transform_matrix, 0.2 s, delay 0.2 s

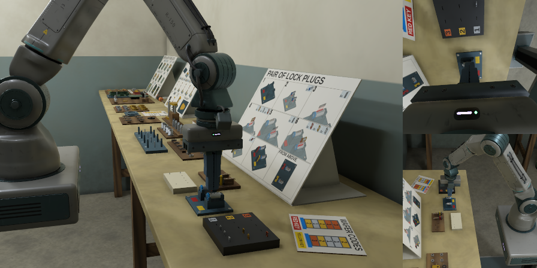R 436 -216 60, 1 1 -100, -100 -1 -1, 0. Camera 205 -948 331, 27 94 -22, 96 -27 0
matrix: 0.015 -1.000 0.006 0.436 -1.000 -0.015 0.007 -0.216 -0.007 -0.006 -1.000 0.060; gripper: 0.000

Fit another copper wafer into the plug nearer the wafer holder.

matrix: 0.015 -1.000 0.006 0.436 -1.000 -0.014 0.009 -0.216 -0.009 -0.006 -1.000 0.054
